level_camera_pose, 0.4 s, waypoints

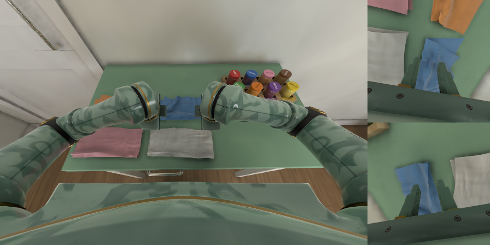R 79 394 241, 0 91 42, 0 42 -91, 33. L -98 397 244, 0 91 42, 0 -42 91, 33. Base. Head 0 62. Camera 1284, 0 88 47, 100 0 0
R520599310500591542500542409033 L476599311500591542500458591033 B500500500 E500500

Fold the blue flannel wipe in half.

R520598310501592539500539408033 L475599311499592540499460592033
